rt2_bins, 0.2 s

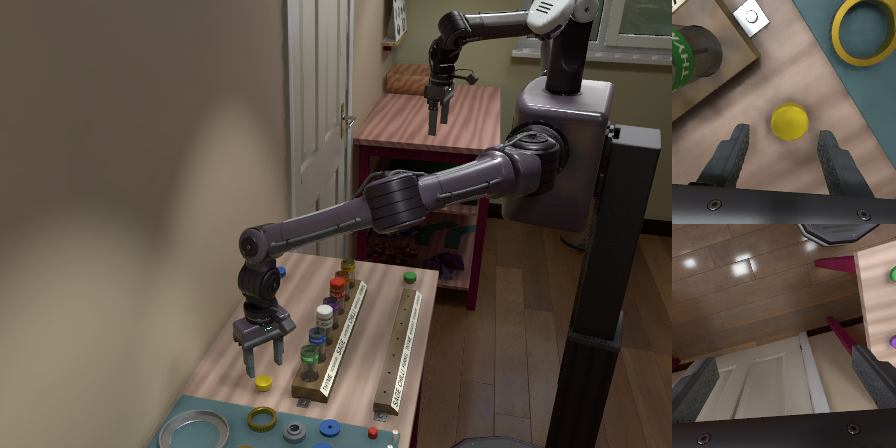R 397 -319 366, 0 0 -100, 0 100 0, 110. L 515 492 60, -1 -1 -100, 49 87 -1, 56. Base. Camera -45 1392 912, 36 -82 -44, -91 -41 1

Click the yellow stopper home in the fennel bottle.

0 128 128 128 128 128 128 0 129 131 118 128 128 128 125 128 128 128
